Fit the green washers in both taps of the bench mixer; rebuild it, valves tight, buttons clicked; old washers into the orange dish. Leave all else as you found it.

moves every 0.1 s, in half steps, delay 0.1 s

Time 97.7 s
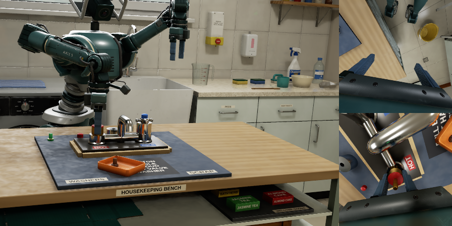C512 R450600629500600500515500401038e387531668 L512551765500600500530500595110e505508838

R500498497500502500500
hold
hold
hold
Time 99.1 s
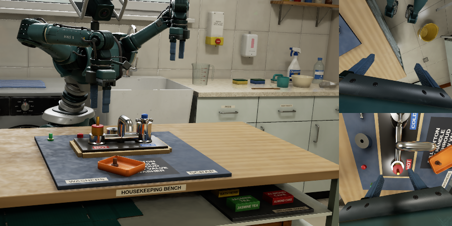C512 R452582637500600499572500431066e384526671 L512551765500600500530500595110e505508838

R521528601503422500500
R523534601502422499500
R523544594500420500500
R518566577501414502500
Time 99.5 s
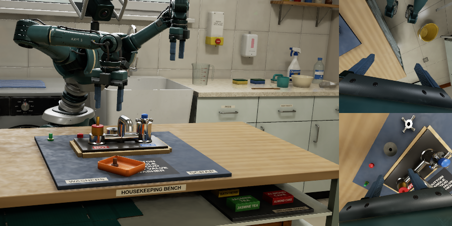C512 R457587658500600499599500485066e382530670 L512551765500600500530500595110e505508838

R511576553503420500500
R505568527503444500500
R502548509502468499500
R501524502
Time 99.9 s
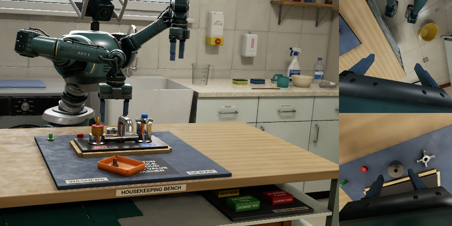C512 R459602668500600500594500535066e384537668 L512551765500600500530500595110e505508838

R500506500500498500500
hold
hold
R500518497
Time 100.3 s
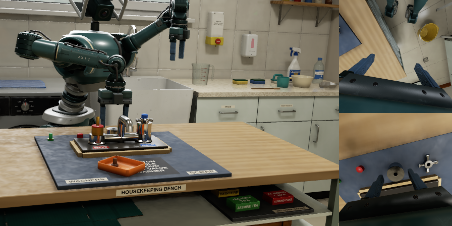C512 R459604668500600500593500538066e384537668 L512551765500600500530500595110e505508838

R500534497
R499536498
R500528500
R500516500
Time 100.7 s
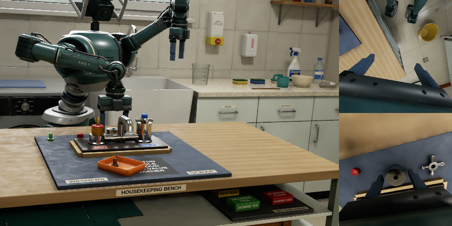C512 R459610668500600500593500537066e385540667 L512551765500600500530500595110e505508838

hold
hold
hold
R500500500500500500460
R500500500500500500460
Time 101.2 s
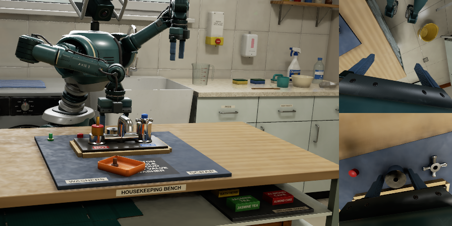C512 R459611668500600500593500537065e385540667 L512551765500600500530500595110e505508838

R500500500500500500460
R500500500500500500460
R500500500500500500460
R500500500500500500490
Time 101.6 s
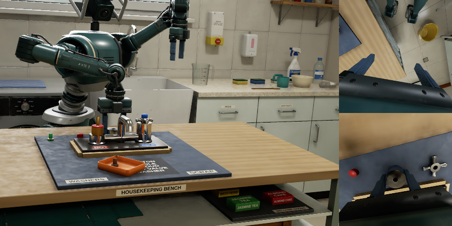C512 R459611668500600500593500537048e385540667 L512551765500600500530500595110e505508838

R500486500500500500490
R500464500500500500490
R499440493
R495422478
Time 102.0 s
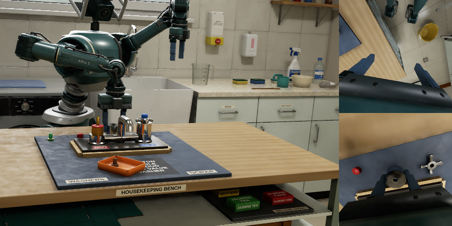C512 R459604667500600500593500538048e384537668 L512551765500600500530500595110e505508838

R490418458
R486428441
R483440428
R481448419
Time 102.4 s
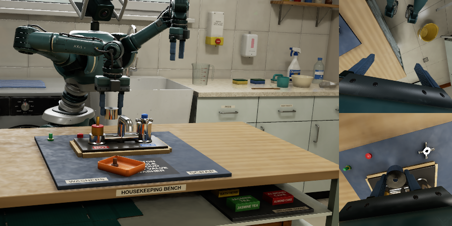C512 R456588655500600500593500537048e382532670 L512551765500600500530500595110e505508838

R481450416e504490502
R481452416e510490499
R482462421e516492497
R483484425499500498500
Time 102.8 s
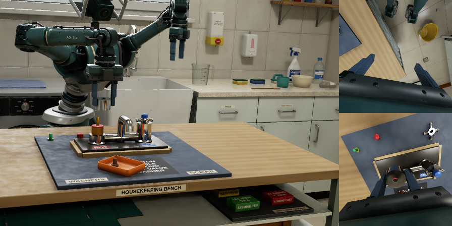C512 R452578637500600501593500537048e384531669 L512551765500600500530500595110e505508838

R487508442
R495526473
R499526493
R500514500
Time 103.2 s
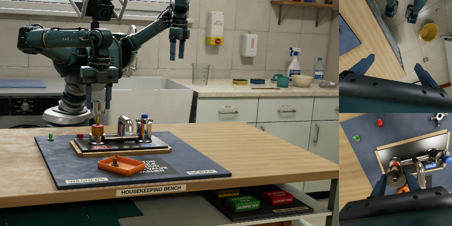C512 R450582630500600500593500537048e385533668 L512551765500600500530500595110e505508838

hold
hold
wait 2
R502508499
R502518499
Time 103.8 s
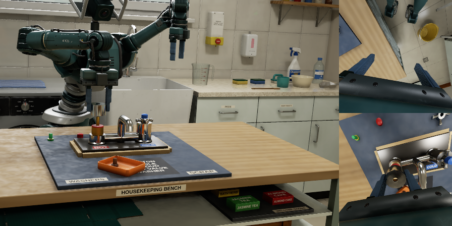C512 R450583630500600500593500537048e385534668 L512551765500600500530500595110e505508838

R502532499
R499538498
R499536498
R500530500
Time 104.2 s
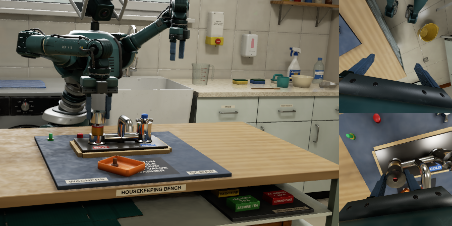C512 R450590629500600500593500537048e385537667 L512551765500600500530500595110e505508838

R500528500
R500528500
R500528500
R498526501
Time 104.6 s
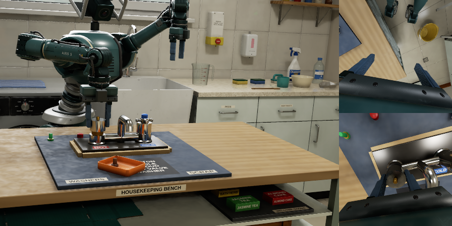C512 R450597629500600500593500537048e385539667 L512551765500600500530500595110e505508838

R498514501
R500504500
hold
hold
R500500500500500500526
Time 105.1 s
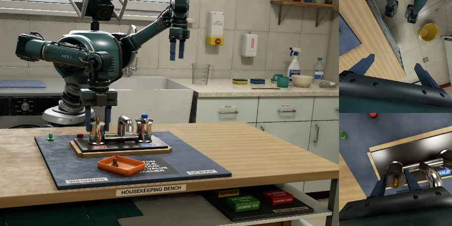C512 R450598629500600500593500537048e385539667 L512551765500600500530500595110e505508838

hold
R502498499
R502492499
R500474500
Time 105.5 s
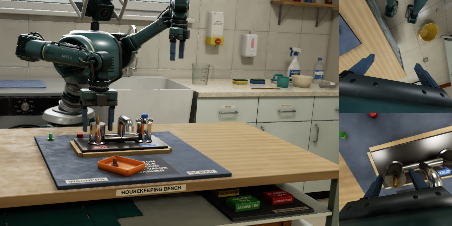C512 R450598629500600500593500537074e385539667 L512551765500600500530500595110e505508838

R500450500
R501428502e505476503
R505424509
R521446534
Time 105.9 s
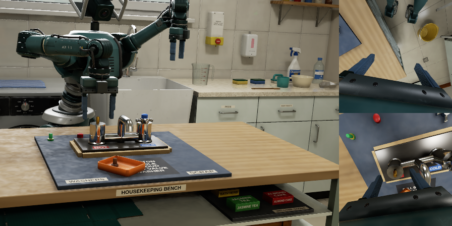C512 R451584630500600500593500537074e385534668 L512551765500600500530500595110e505508838

R541476560
R551504575
R553522581
R555528582500500500500
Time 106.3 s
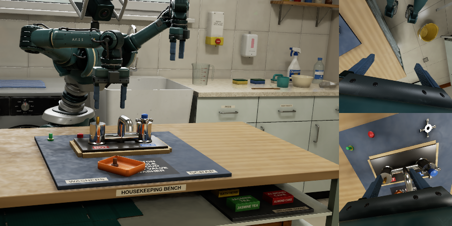C512 R460583645500600500593500537074e389531668 L512551765500600500530500595110e505508838

R555530582
R555530582
R555530582
R555534579
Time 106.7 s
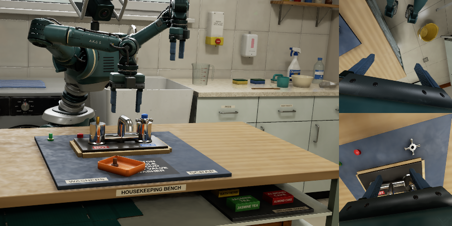C512 R472590663500600500593500537074e398524669 L512551765500600500530500595110e505508838

R551540575
R542558561
R531574542
R517570523
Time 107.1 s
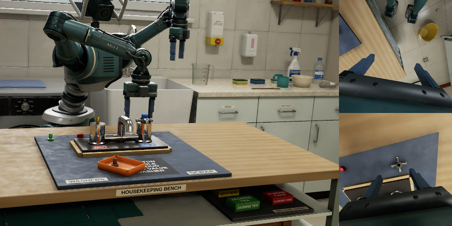C512 R481602677500600500593500537074e411520670 L512551765500600500530500595110e505508838

R505552506
R500526500
R500508500500500500500
hold
